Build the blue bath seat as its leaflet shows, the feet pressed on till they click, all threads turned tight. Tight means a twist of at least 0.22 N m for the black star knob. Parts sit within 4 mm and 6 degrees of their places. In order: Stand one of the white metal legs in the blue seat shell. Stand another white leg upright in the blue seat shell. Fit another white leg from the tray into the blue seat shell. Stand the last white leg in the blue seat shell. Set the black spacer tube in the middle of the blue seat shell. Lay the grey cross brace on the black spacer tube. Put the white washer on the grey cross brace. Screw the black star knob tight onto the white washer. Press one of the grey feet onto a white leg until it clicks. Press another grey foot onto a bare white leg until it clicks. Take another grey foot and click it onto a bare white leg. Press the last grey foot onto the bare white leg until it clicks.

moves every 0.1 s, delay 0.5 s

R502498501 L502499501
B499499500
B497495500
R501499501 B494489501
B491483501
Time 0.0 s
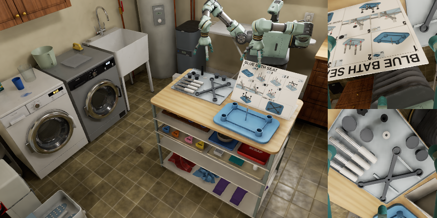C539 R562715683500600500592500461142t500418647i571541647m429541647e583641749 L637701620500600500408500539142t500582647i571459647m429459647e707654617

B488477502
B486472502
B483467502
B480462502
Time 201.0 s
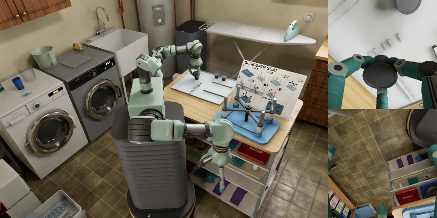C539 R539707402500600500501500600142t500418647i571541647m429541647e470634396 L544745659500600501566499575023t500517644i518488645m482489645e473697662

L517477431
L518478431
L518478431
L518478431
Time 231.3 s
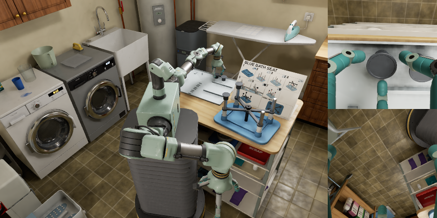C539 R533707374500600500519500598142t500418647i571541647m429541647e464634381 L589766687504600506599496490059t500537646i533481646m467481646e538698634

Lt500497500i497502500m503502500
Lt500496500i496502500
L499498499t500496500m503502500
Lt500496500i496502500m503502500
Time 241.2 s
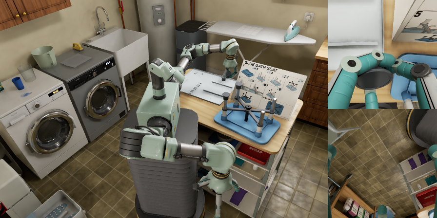C539 R533707374500600500519500598142t500418647i571541647m429541647e464634381 L595731619501600501599499485018t500506640i511517634m501476638e528687638

L479543531t504480483
L485536523t504480483
L491529513500500500500t504480483
L495522506t504480483
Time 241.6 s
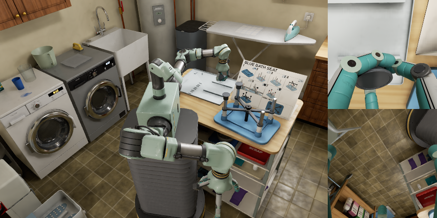C539 R533707374500600500519500598142t500418647i571541647m429541647e464634381 L585749636500600500599500486018t500506640i511517634m501476638e514699643

L498513501t504480483
Lt504480483
Lt504480483
Lt504480483
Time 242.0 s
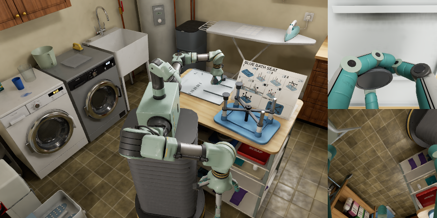C539 R533707374500600500519500598142t500418647i571541647m429541647e465634381 L579763646500600500599500487018t500506640i511517634m501476638e508703643

Lt504480483
Lt504480483
Lt504480483
Lt504480483
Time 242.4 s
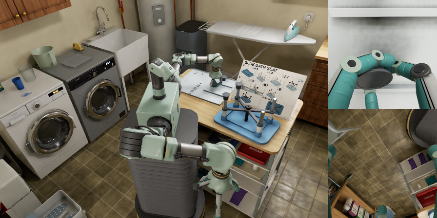C539 R533707374500600500519500598142t500418647i571541647m429541647e465634381 L578768646500600500599500486018t500506640i511517634m501476638e508703643

L500497498t504480483
Lt504480483
Lt504480483
Lt504480483
L499498499t504480483
Lt504480483
Lt504480483
Lt502486490i475488491m513536480
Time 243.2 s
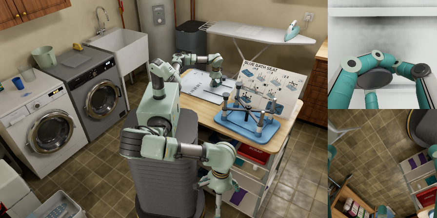C539 R533707374500600500519500598142t500418647i571541647m429541647e465634381 L579768646500600500599500486018t500506640i511517634m501476638e508703643

Lt500498499i497498500m502505499
Lt500501500i501500500m499500500
Lt500502499i502499500m498499500
Lt500503499i502499499m498499499
Lt500508500i505494502m494500501
Lt500510503i506485507m487503504
Lt500508504i504481509m482508506
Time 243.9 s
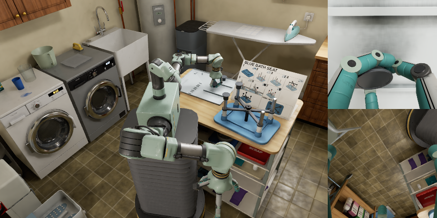C539 R533707374500600500519500598142t500418647i571541647m429541647e465634381 L579768646500600500599500486020t500507641i512517635m500475639e509703643

Lt500504504i505481509m479511506
Lt500503503i506485506m484510504
Lt500501501i501490503m494506502
Lt500502501i498496501m504503500
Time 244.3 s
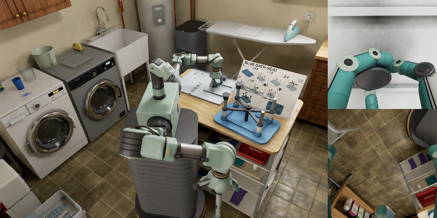C539 R533707374500600500519500598142t500418647i571541647m429541647e465634381 L579768646500600500599500486024t500511640i515515636m496473640e509703643

Li497499499m508502499
Li498501499m509502499
hold
hold
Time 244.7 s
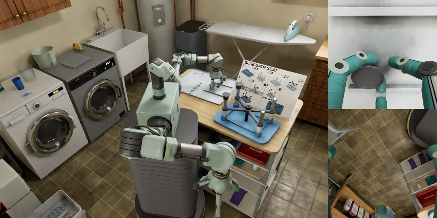C539 R533707374500600500519500598142t500418647i571541647m429541647e465634381 L579768646500600500599500486035t500520646i522491647m472486647e509703643

Lm501501500
Lt500506500i505497500m495497500
Lt500515500i513493500m487493500
Lt500514500i512493500
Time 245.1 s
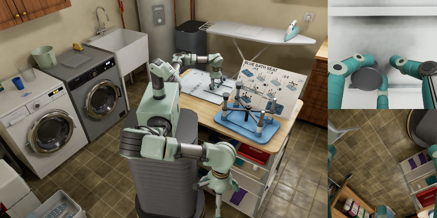C539 R533707374500600500519500598142t500418647i571541647m429541647e465634381 L579768646500600500599500486030t500521647i520489647m478488647e509703643

hold
Li503498500
hold
L497499500
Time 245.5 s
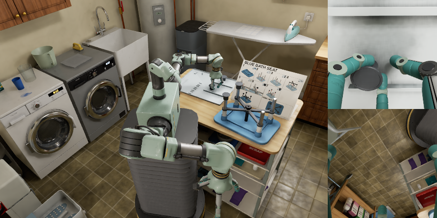C539 R533707374500600500519500598142t500418647i571541647m429541647e465634381 L579768646500600500599500486030t500523647i520488646m480488647e509703643

L491499501
L485500502
L481501503
L482501502
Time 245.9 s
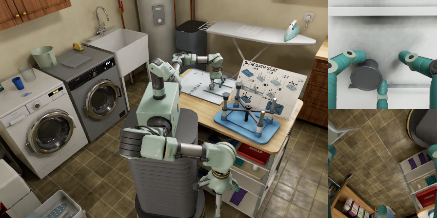C539 R533707374500600500519500598142t500418647i571541647m429541647e465634381 L579768646500600500599500486057t500537647i532482647m469482647e509703643

L487500502
hold
hold
hold
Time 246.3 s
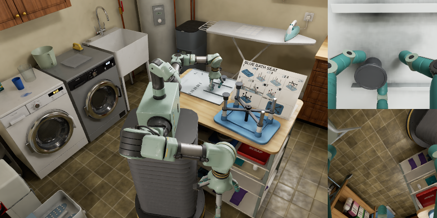C539 R533707374500600500519500598142t500418647i571541647m429541647e465634381 L576768646500600500599500487058t500537647i532482647m468482647e507704644

hold
Lt500498500i499501500m501501500
Lt500495500i496502500m504503500
Lt500495500
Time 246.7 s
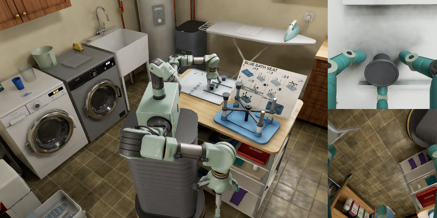C539 R533707374500600500519500598142t500418647i571541647m429541647e465634381 L572769647500600500599500486058t500537647i532482647m468482647e502706644

L499498499t500495500i496502500m504502500
Lt500495500i496502500m504502500
Lt500495500i496502500m504502500
Lt500495500i496502500m504502500
Lt500495500i496502500m504502500
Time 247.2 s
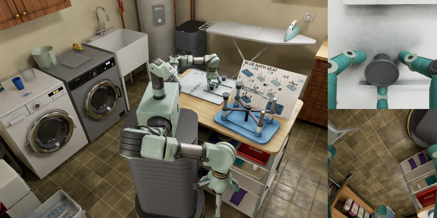C539 R533707374500600500519500598142t500418647i571541647m429541647e465634381 L572769647500600500599500486052t500534647i530483647m470483647e502706644

Lt500495500i496502500m504502500
Lt500495500i496502500m504502500
Lt500495500i496503500m504502500
Lt500495500i496503500m504502500
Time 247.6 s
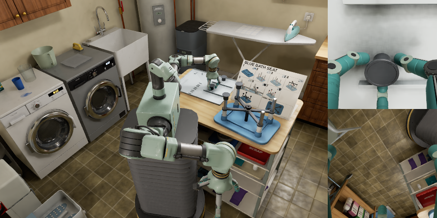C539 R533707374500600500519500598142t500418647i571541647m429541647e465634381 L572769647500600500599500486042t500528647i526485647m474485647e502706644

Lt500498499i498502499m502501499
Lt500490495i486508493m513508493
Lt500481490i476514486m524514486
Lt500477487i471517481m528517481
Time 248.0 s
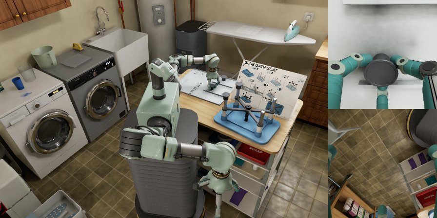C539 R533707374500600500519500598142t500418647i571541647m429541647e465634381 L572768647500600500599500486031t500522647i521487647m479488647e502706644

Li473516482m528516482
L499491500t500479489
L499481500
L500472498e501498500
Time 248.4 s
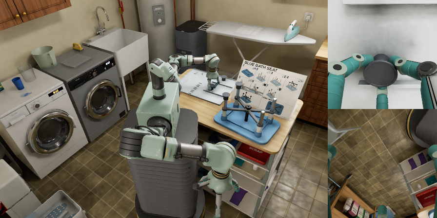C539 R533707374500600500519500598142t500418647i571541647m429541647e465634381 L572768647500600500599500486027t500519646i520488647m481489646e502706644

L501467496e504497500
L506463489e511495499
L511460480
L517455471
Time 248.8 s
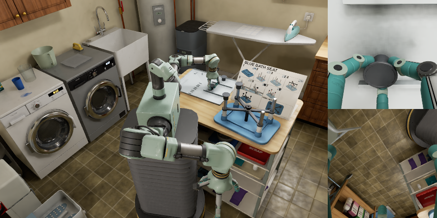C539 R533707374500600500519500598142t500418647i571541647m429541647e465634381 L572768647500600500599500486025t500518645i518488646m481489646e502706644

L522451463
L525449459
L527449456500501500500
L528451454
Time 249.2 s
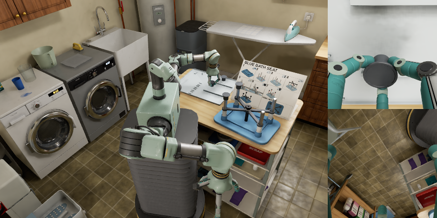C539 R533707374500600500519500598142t500418647i571541647m429541647e465634381 L573758645500600500599500487025t500518645i518488646m481489646e504704644

L529453453500501500500
L529455451
L530456450
L531459448500501500500
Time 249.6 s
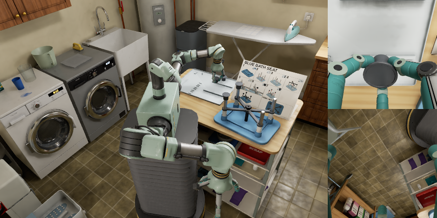C539 R533707374500600500519500598142t500418647i571541647m429541647e465634381 L581743634500600500599500486025t500518645i518488646m481489646e514697643

L532461447
L533464446
L534467445500501500500i474517482m529515481
L534471444
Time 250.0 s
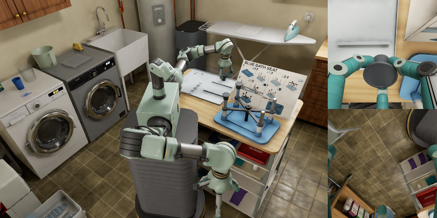C539 R533707374500600500519500598142t500418647i571541647m429541647e465634381 L590730621500600500599500486025t500518645i518488646m481489646e525691639

L535474443
L536478442
L536481441500501499500
L537486440
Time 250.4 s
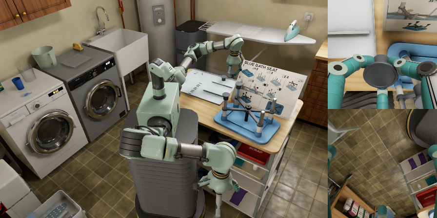C539 R533707374500600500519500598142t500418647i571541647m429541647e464634381 L601717605500600501599500485025t500518645i518488646m481489646e540681631

L537490440
L537495440499501500500
L537499440
L537505440
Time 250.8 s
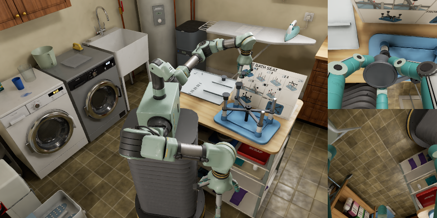C539 R533707374500600500519500598142t500418647i571541647m429541647e464634381 L614708585499600501599501484025t500518645i519489646m482489646e558671614

L537509441500501499500
L535514444
L532517448500501499500
L525516458500501499500
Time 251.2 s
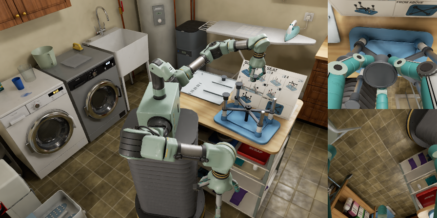C539 R533707374500600500519500598142t500418647i571541647m429541647e464634381 L627705565499600500599501483025t500518645i519489646m482489646e570668595

L518513469
L511508481
L506505490i472516482m528516482
L502502496
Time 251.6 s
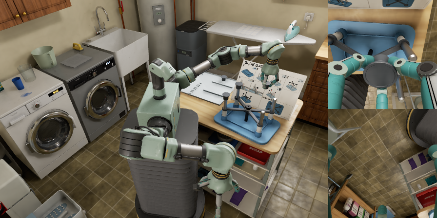C539 R533707374500600500519500598142t500418647i571541647m429541647e464634381 L638708549499600500598501482025t500518645i519489646m482489646e577668578

hold
hold
hold
hold
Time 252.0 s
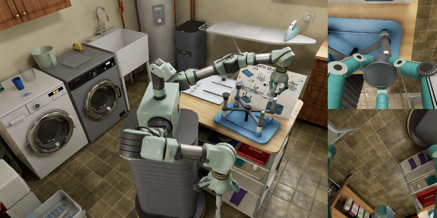C539 R533707374500600500519500598142t500418647i571541647m429541647e464634381 L646713537499600500598501481025t500518645i519489646m482489646e581671559

hold
hold
L496500503
hold
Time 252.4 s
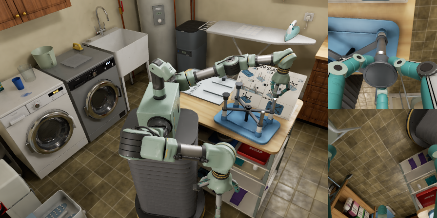C539 R533707374500600500519500598142t500418647i571541647m429541647e464634381 L647713535500600500598500481025t500518645i518488646m481489646e582671555

L496500503
hold
L497499502
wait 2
L498504502499500502500
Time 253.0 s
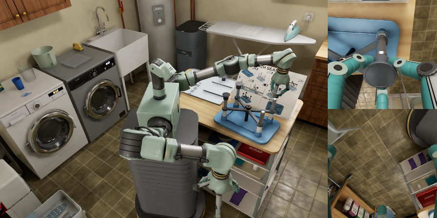C539 R533707374500600500519500598142t500418647i571541647m429541647e464634381 L647714536500600501598500481025t500518645i518488646m481489646e582671556

L499508502498500504500
L499511502498500504500
L498511501
L497509501t500480490m529515481
L497508502
L497507502
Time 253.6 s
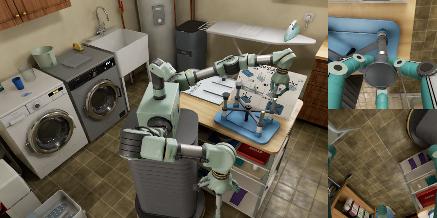C539 R533707374500600500519500598142t500418647i571541647m429541647e464634381 L647714536499600500598501481025t500518645i518488646m481489646e582671557

L497507502
hold
hold
hold
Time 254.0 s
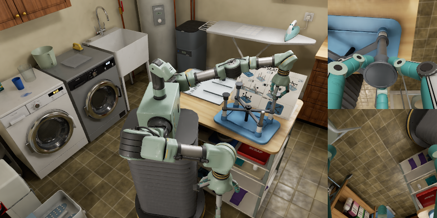C539 R533707374500600500519500598142t500418647i571541647m429541647e464634381 L647718536496600499598504481025t500518646i518489646m482489646e582674553

hold
L497504502t500476486i468519476m533518476
L497509502t500468478i460524463m541523463
L497512502t500467477i459524461m542523461
